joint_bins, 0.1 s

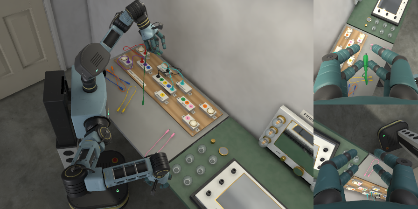R joints 44 123 -32 116 -56 90 30, 309 -440 303, 5 12 -99, -92 40 0, 31, tips 19 -24 131, 19 24 131, -19 24 131, -19 -24 131. L joints 124 41 -58 99 108 -105 126, 394 112 553, 49 -34 -80, -57 -82 0, 22, tips 19 19 131, 19 -19 131, -19 -11 129, -19 11 129. Torso joints 685. Base. Camera 137 -934 1500, 16 60 -79, 98 -17 7

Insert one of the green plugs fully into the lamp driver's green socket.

128 128 128 128 128 128 128 72 128 128 128 128 128 128 128 128 128 128 128 128 131 114 117 116 124 128 138 50 128 128 128 128 128 128 128 128 128 128 128 128 128 128 128 128
